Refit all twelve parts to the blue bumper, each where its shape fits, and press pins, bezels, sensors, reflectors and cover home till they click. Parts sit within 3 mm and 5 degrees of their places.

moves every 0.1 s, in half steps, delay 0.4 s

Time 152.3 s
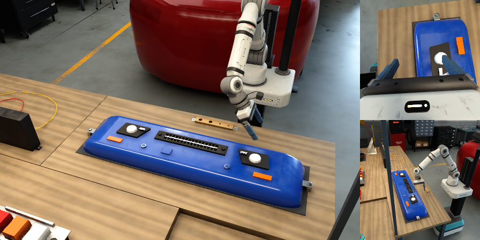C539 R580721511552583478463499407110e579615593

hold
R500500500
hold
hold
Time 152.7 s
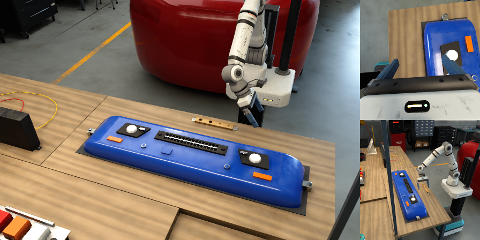C539 R582718521552583478463499407110e581611600

hold
hold
hold
hold
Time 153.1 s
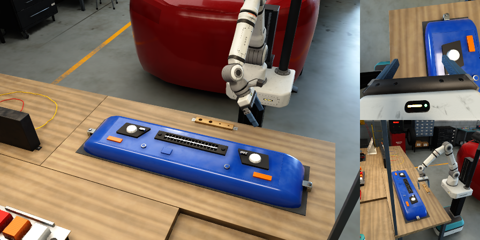C539 R582718521552583479463499407110e581611600

hold
hold
hold
hold
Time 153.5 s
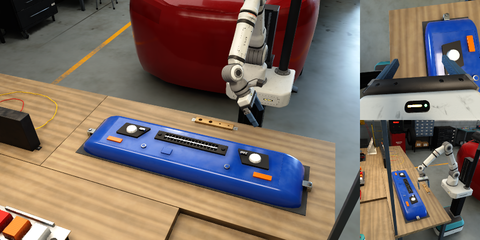C539 R582718521552583479463499407110e581611600

hold
hold
hold
hold
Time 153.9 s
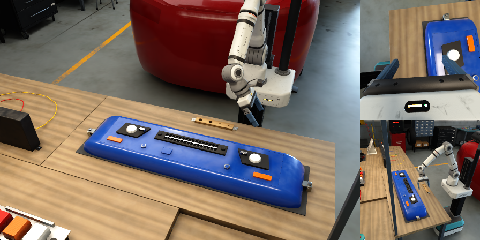C539 R582718521552583479463499407110e581611600

done
